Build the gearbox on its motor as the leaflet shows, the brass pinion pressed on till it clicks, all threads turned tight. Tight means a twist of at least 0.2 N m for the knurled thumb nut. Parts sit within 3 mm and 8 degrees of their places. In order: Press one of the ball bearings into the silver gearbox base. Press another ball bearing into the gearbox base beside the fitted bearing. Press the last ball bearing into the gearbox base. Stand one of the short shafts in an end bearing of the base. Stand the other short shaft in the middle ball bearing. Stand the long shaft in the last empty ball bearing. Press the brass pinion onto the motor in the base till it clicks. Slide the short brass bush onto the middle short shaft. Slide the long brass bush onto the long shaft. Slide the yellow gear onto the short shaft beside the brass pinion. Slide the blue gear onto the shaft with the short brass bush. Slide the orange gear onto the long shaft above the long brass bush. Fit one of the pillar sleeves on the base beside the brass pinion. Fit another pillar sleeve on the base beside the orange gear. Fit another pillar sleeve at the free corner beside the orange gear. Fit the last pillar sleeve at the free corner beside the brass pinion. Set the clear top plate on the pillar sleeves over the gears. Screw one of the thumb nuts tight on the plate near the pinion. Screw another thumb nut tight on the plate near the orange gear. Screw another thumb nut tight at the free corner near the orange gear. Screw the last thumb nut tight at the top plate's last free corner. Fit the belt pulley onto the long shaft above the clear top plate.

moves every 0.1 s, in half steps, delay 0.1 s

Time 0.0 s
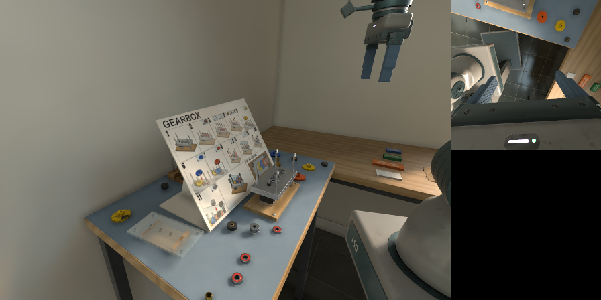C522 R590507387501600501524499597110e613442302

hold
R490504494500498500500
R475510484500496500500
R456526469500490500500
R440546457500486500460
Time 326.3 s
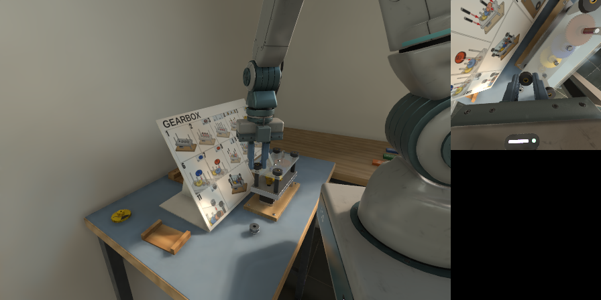C522 R519562378500600500600500501024e537431332

R499502502500626500500
R501502503500628500500
R501502503501628498500
R501502503501628498500e452520467
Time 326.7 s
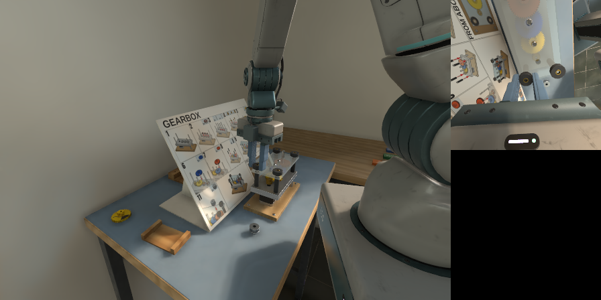C522 R519562378500600500563500423023e530432328

R501502503500628500500
R501502503500626500500
R501502503500608500500
R499502502498562499500
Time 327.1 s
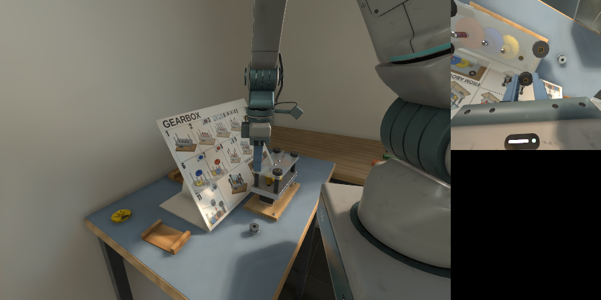C522 R519562378500600500481500402023e521436321

R499500502498522499500
hold
hold
R500500500500500500500
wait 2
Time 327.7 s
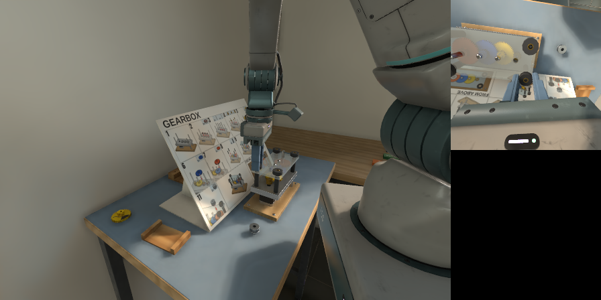C522 R519562378500600500463500407023e517439319

hold
R500500500500498500510
hold
R500500500500500500500
hold
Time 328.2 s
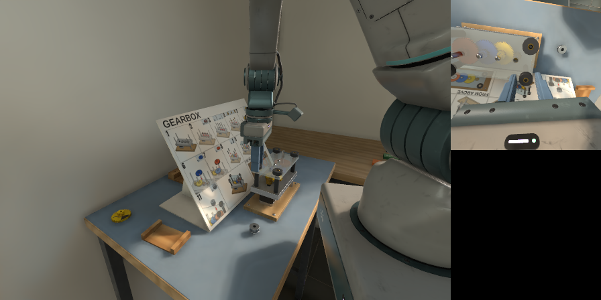C522 R519562378500600500463500407033e518438319

R500500500500492500500
R500500500500464500500
R501500503500432500500
R501500503500402500500
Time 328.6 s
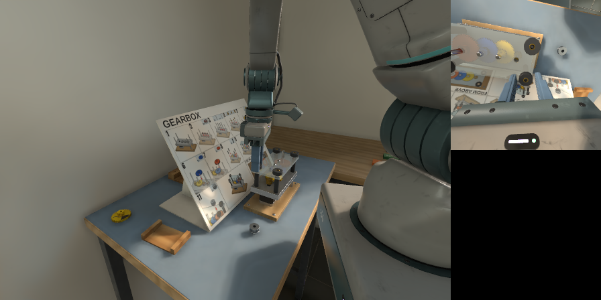C522 R519563378500600500472500404033e519438320

R502500501500384500500
R500500500500374500500
R500500500499372502500
R500500500499372502500
